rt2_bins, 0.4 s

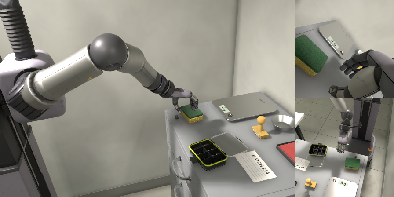R 562 -42 92, 17 1 -98, 98 3 17, 35, tips 13 17 104, 17 64 105, 3 66 105, -10 65 102. Camera 295 -881 644, 13 86 -49, 97 -20 -10

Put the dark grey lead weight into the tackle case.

0 116 175 112 128 128 125 136 127 118 129 128 133 129 128 129 129 128 128 128
